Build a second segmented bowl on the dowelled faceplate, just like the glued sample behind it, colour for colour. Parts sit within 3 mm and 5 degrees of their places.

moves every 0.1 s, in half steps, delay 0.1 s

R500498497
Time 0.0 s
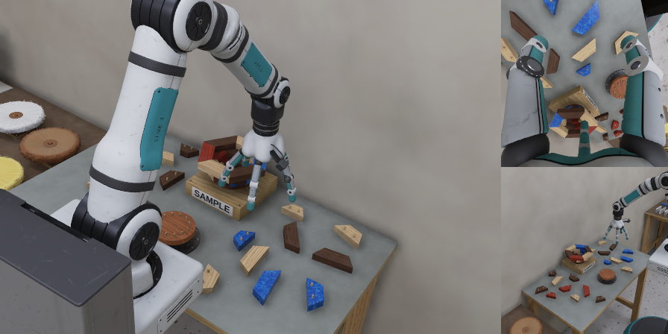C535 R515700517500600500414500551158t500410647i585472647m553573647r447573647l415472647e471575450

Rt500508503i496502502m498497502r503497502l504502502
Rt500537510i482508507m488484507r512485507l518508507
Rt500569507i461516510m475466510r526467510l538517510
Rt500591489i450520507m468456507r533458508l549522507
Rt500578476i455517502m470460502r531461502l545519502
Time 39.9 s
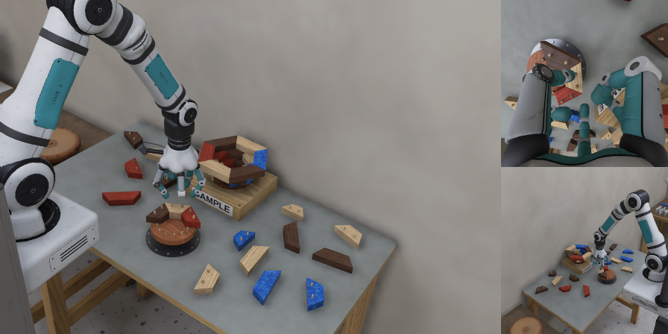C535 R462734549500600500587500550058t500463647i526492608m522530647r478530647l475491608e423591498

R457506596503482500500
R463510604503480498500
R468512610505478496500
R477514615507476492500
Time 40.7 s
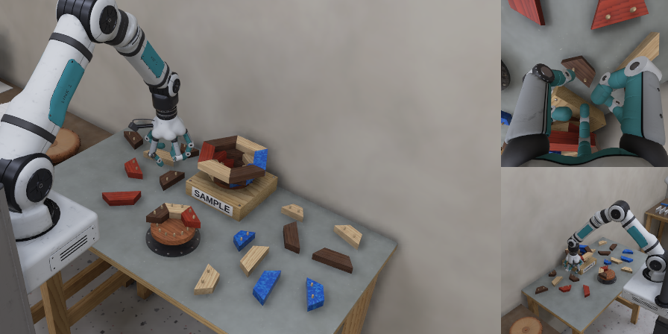C535 R451739596507600506567491574058t500463647i526492608m522530647r478530647l475491608e419606522

R513516606504476499500
R516514593503478500500
R516512581503482500500
R515508566502484499500
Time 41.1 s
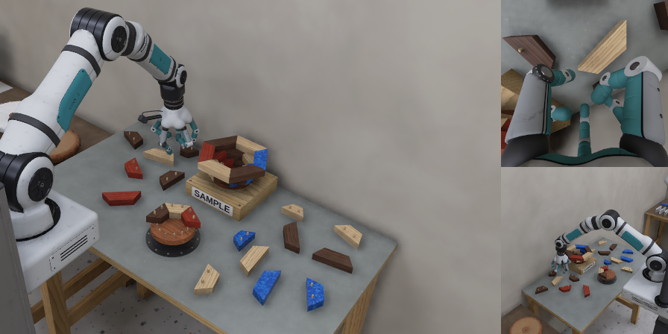C535 R454743619506600508553490584058t500463647i526492608m522530647r478530647l475491608e420621533

R510506550502488499500
R507502525
hold
R502496499
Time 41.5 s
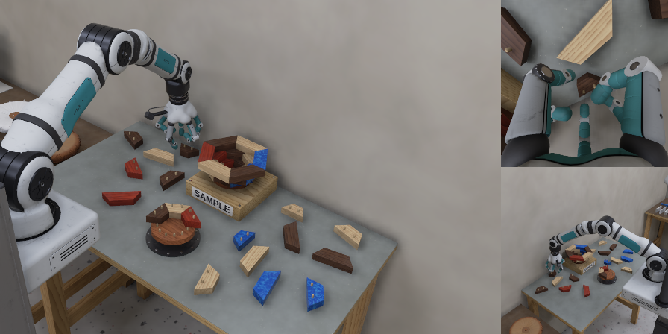C535 R456745628506599508548490587058t500463647i526492608m522530647r478530647l475491608e421632539

hold
hold
Rt500511500m506508500r494507500
Rt500511502
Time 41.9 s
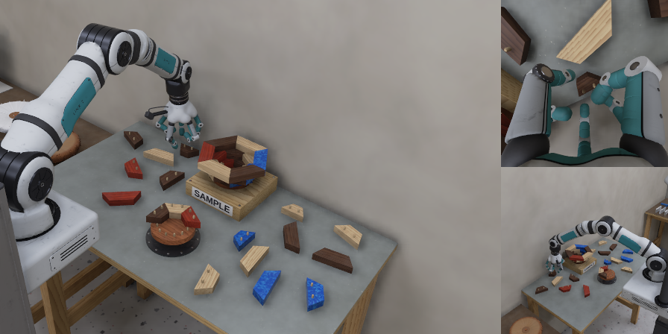C535 R456744628506599509548489587058t500463647i526492608m522530647r478530647l475491608e421632539

Rt500512501m506508500r494507500
Rt500509499m505506500r495507499
hold
Rm502503500
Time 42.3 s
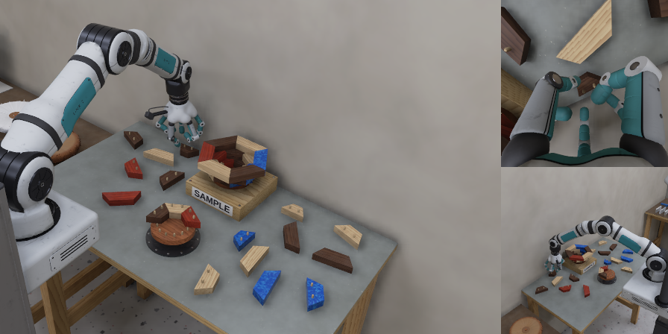C535 R456744628506599509548489587063t500476648i526492608m528538647r472538647l475491608e421632539

Rt500501500
hold
hold
R504512502
R506528508
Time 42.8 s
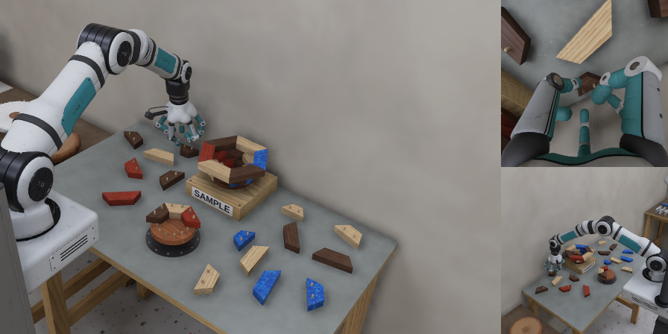C535 R456745628506599509548489587065t500479647i526492608m530541647r470541646l475491608e421632539

R507540510
R506544508
R504540502
R502532499
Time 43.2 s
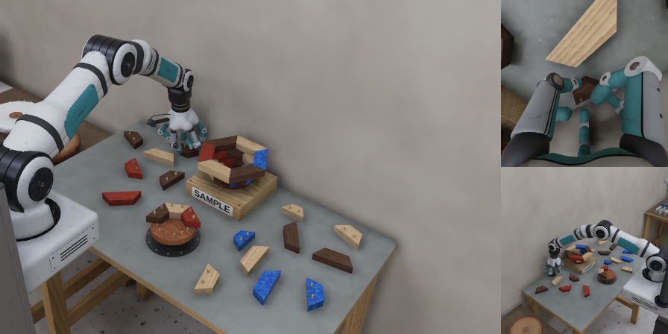C535 R457754630506599508548490587065t500479647i526492608m530541647r470541646l475491608e423639541

R500516497
R500506497
hold
hold
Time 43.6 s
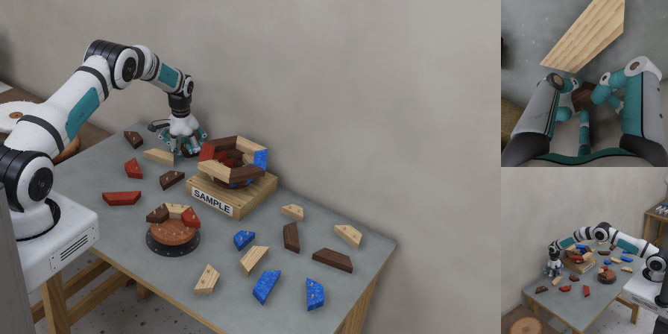C535 R457757630506599509548489587065t500479647i526492608m530541647r470541646l475491608e423643542

Rt500504500m498497500r502498501
Rm499498501
Rt500504500m499498501
Rt500504500m499498501r501498501
Rt500504499r501498501
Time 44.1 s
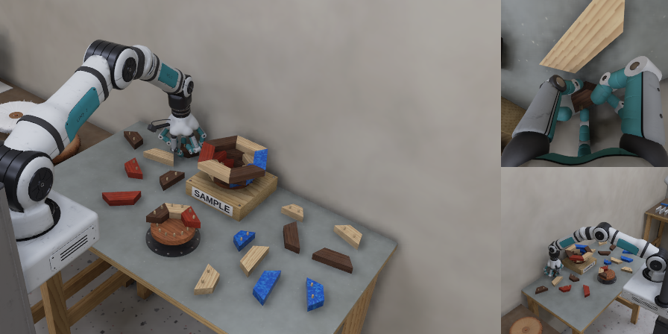C535 R457757630506599509548489587060t500483647i526492608m529539648r471540647l475491608e423643542

Rt500505499m498498501r501498501
Rt500506498r501498501
Rt500505498m498498501r501498501
Rt500505499
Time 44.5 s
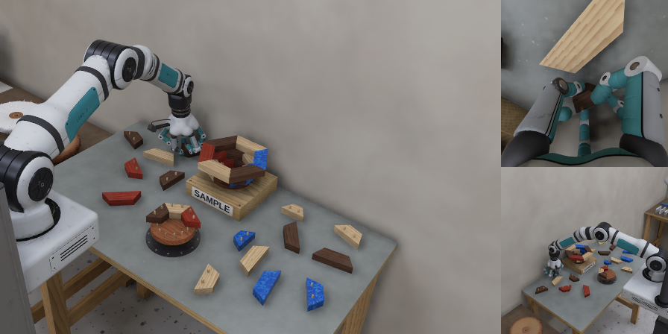C535 R457757630506599509548489587055t500488646i526492608m527538649r472538648l475491608e423643542

Rm499498501
Rm500497501r501498501
hold
Rm500495500
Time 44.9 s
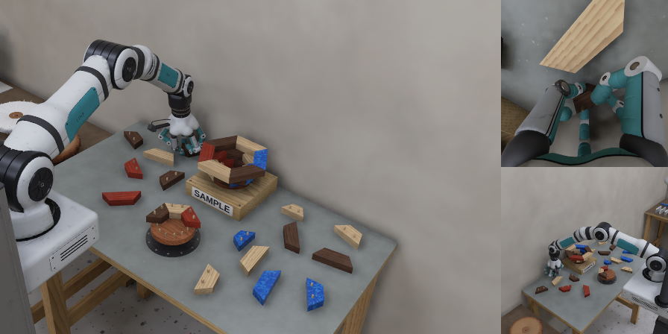C535 R457757630506599509548489587054t500490647i526492608m527539650r472539649l475491608e423643542

R499490496
R498482494
R496468491
R492460483500502500500
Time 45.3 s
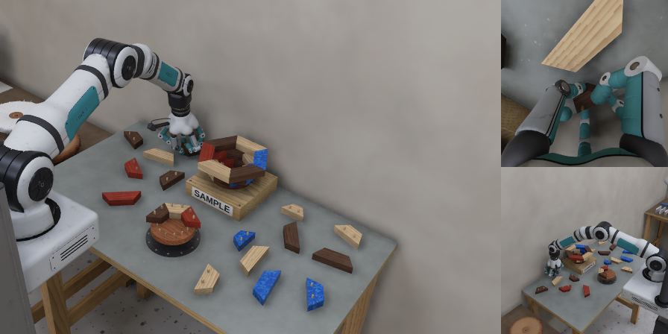C535 R457756630506599509548489587053t500490647i526492608m528538650r473539650l475491608e423641542

R490454467500510500500
R488456449498518501500
R489458430498528501500
R488462416500536500500
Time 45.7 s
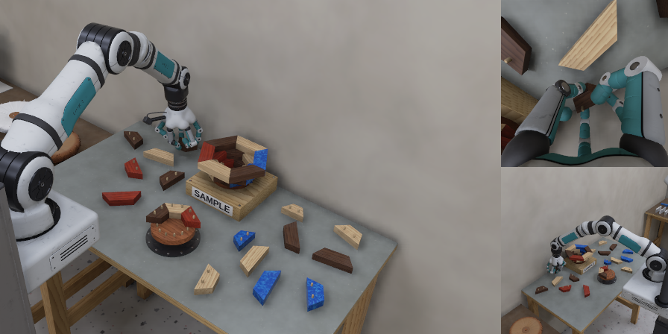C535 R455747624507599508553489584053t500489647i526492608m528537650r473539650l475491608e421629538

R489462403500544500500
R491464393500550500500
R499466383498554501500
R502468375498558501500
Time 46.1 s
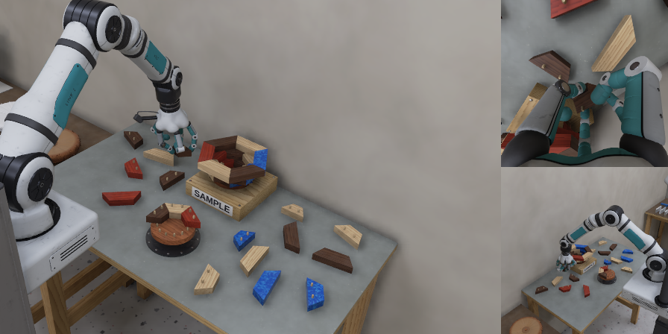C535 R452740604509599507577489563053t500489647i526492608m528537650r473539650l475491608e419612527

R507472371498560501500
R515476368498560501500
R523478369498560501500
R530482369498560501500
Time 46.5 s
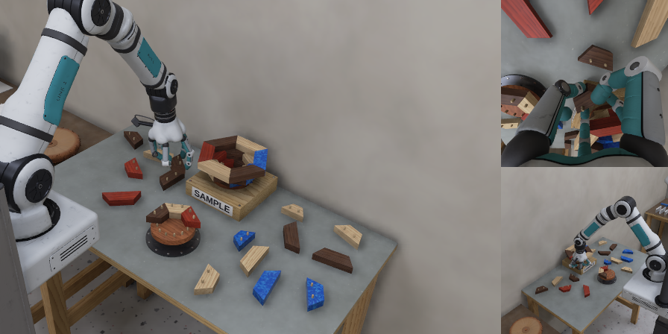C535 R454734577510599502596490525053t500489647i526492608m528537650r473539650l475491608e417597512

R536486372498558501500
R538490378497554500500
R538496385497552500500
R540500394499548498500
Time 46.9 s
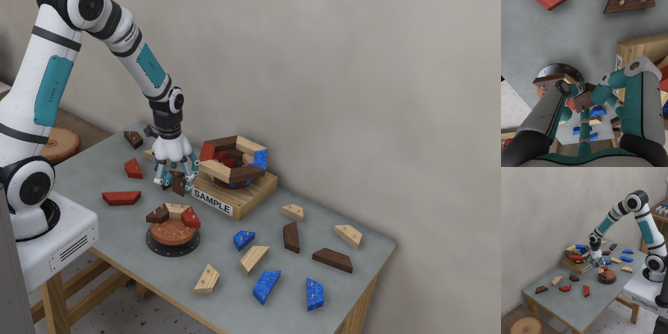C535 R460731551510600498598490483053t500489647i526492608m528537650r473539650l475491608e418590499

R537506406499542498500
R532512420498536501500
R525522438498528501500
R520528457499522498500
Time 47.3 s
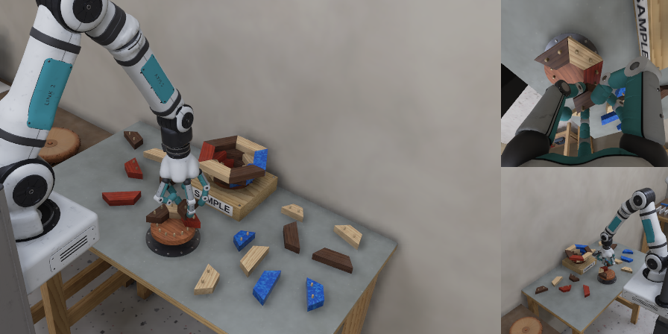C535 R468732530508600495588490453053t500489647i526492608m528537650r473539650l475491608e421587491

R507530480499512498500
R498530494
R494526499
R496518501
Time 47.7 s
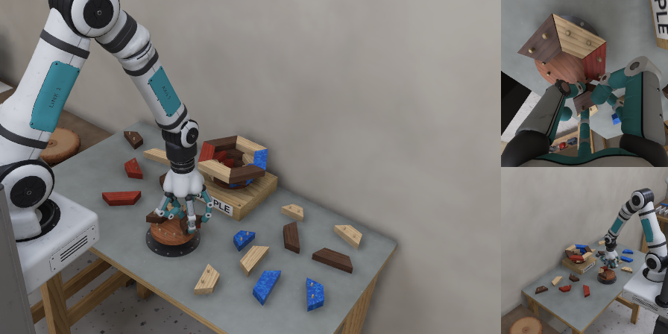C535 R470738525508600493582490444053t500489647i526492608m528537650r473539650l475491608e426590493

R497508500
R499502498
hold
hold
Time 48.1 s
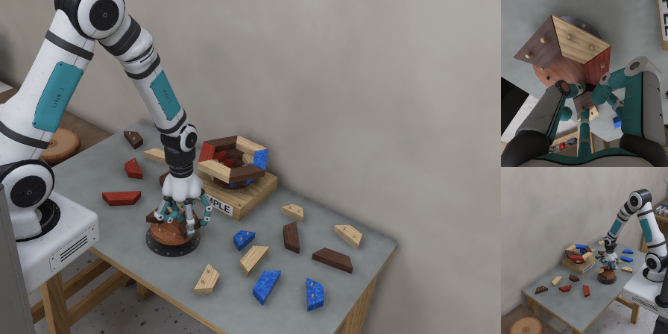C535 R469742525508599493583490444053t500489647i526492608m528537650r473539650l475491608e427591494

R497500502500502500500
R494504505500504500500
R495504504
R497504500
R499506498
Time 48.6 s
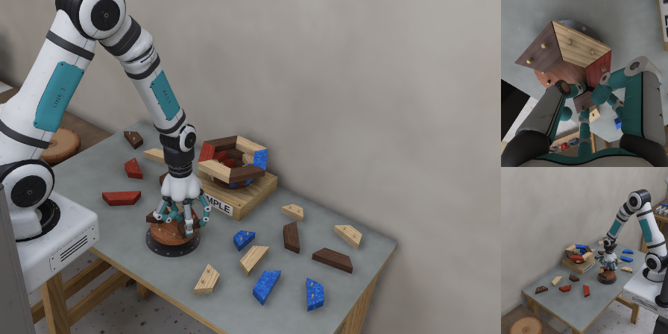C535 R469743526508599493582490443053t500489647i526492608m528537650r473539650l475491608e428592495

R499508498
hold
hold
hold
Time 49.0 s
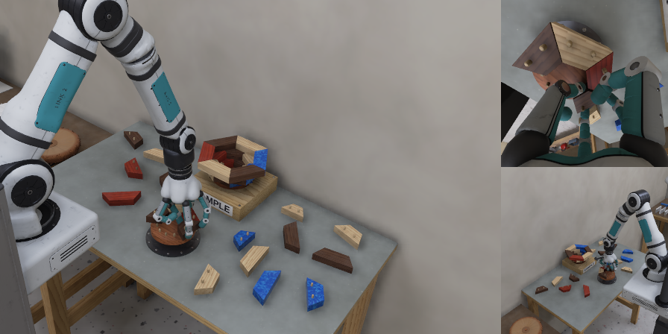C535 R468744526508599493582490443053t500490647i526492608m528537650r473539650l475491608e429593496

R500502497
R500506497
R499506498
R499504498
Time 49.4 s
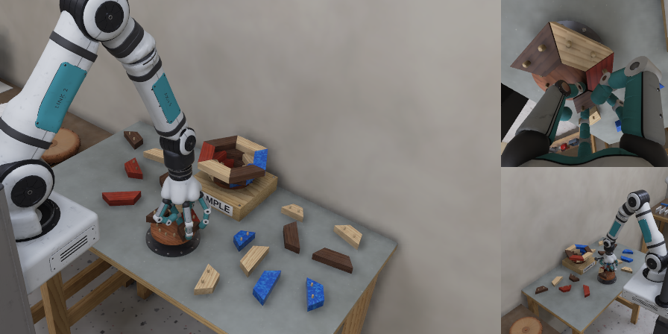C535 R468745526508599493582490443053t500490647i526492608m528537650r473539650l475491608e429593497

hold
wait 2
Rt500497500m502503500r498503500
Rm503504500r497504500
Rt500497500
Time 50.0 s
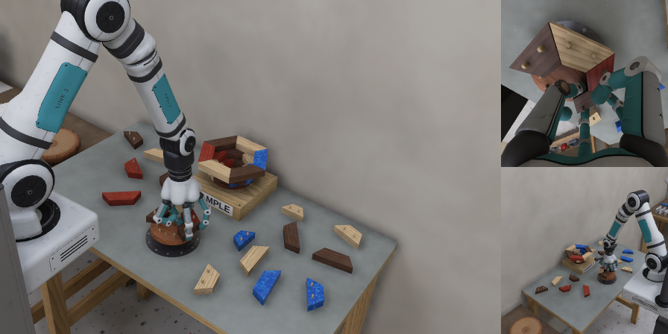C535 R468746526508599493582490443056t500488647i526492608m528539650r472540650l475491608e429593497

Rt500497500r499502500
R500500497t500497500m501502499r498501499
Rt500497500m501502499r498501499
Rt500497500m501502499
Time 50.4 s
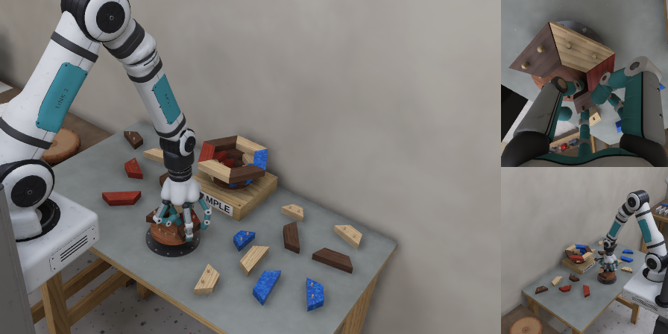C535 R468746526508599493582490443063t500485647i526492608m531542650r470542650l475491608e429593497

Rt500497499m501502499r498502499
Rt500497499m501502499
Rt500497499r499501499
Rt500497499r500500499
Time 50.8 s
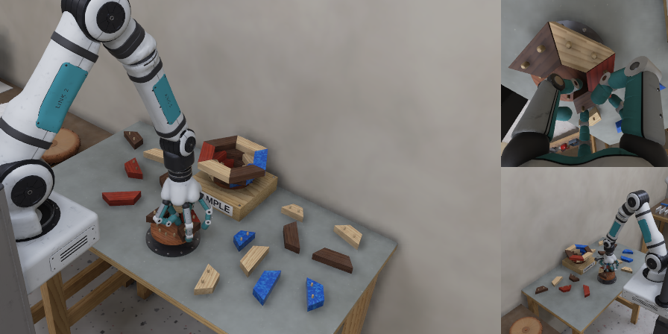C535 R468746526508599493582490443069t500481646i526492608m532544649r468544649l475491608e429593497

Rt500497499m500500499
R499496498t500486501m498497498r502497498
R499490498502500503500t500485502
R499480498505500504500
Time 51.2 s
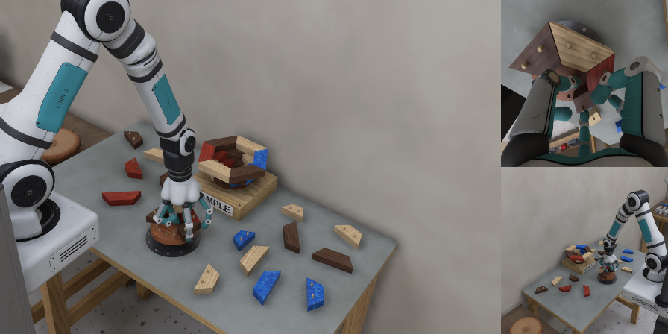C535 R468745526507599493582490443072t500472646i526492608m531542647r469542647l475491608e429593497

R500468497505500504500
R503458498505502506500t500498500
R516460501505508506500
R534468504505514506500
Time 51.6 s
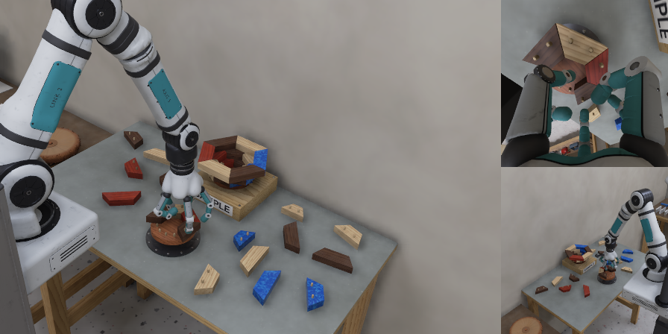C535 R469738526504600497581495442076t500464647i526492608m530541647r470541646l475491608e427590492

R550478510504522505500
R561484511504530505500
R574492514502536503500
R582496518503542500500
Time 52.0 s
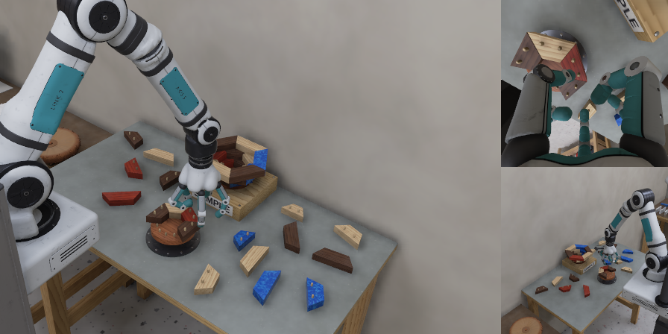C535 R480734529500600500569500428076t500463647i526492608m530541647r470541646l475491608e430591491

R590502522503546500500
R594506524503548500500
R598510526503550500500
R597512529506552501500
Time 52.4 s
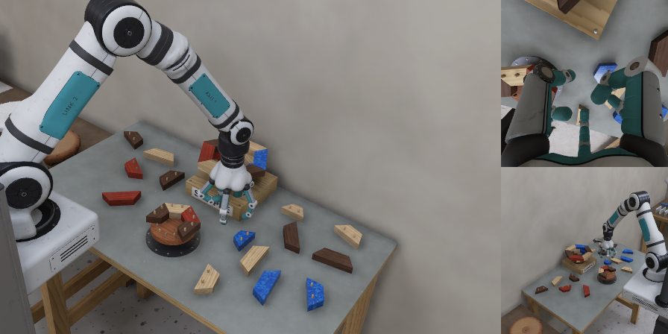C535 R497735533499600501545501411076t500463647i526492608m530541647r470541646l475491608e440598493

R597514532506554501500
R597516534504554499500
R592516538503554498500
R587518542503552498500
